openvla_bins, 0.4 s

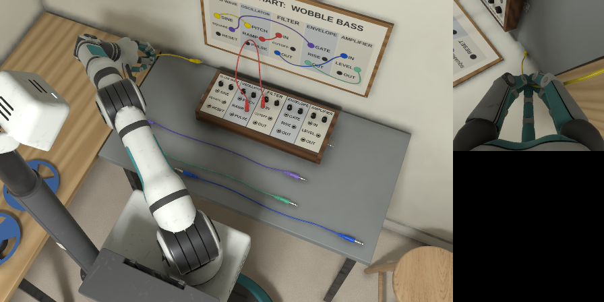R -254 -309 1748, 61 -4 79, -70 -48 53, 7, tips 0 -11 147, 11 -4 148, 7 10 148, -7 9 147, -12 -4 148. Base. Camera 2347, -3 -48 -88

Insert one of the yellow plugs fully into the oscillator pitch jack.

126 130 121 127 126 126 0 128 132 128 123 129 130 125 124 130 131 124 129 133 130 129 128 128 128
